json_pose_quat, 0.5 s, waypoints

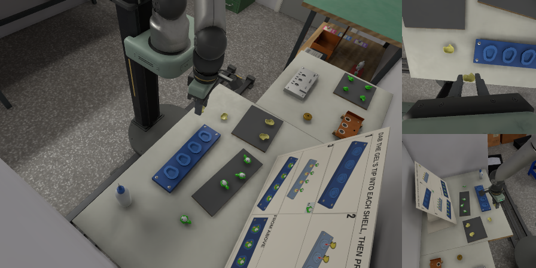R 345 -214 63, 0 0 -100, 18 -98 0, 28. Base. Camera 601 -662 636, -28 52 -81, 80 59 10
{"arm": {"position": [0.345, -0.214, 0.063], "rotation": [0.001, -0.996, -0.090, -0.002], "gripper": 0.028}, "base": [0.000, 0.000, 0.000]}

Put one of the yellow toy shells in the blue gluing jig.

{"arm": {"position": [0.384, -0.320, 0.063], "rotation": [-0.001, -0.895, -0.447, -0.001], "gripper": 0.025}}
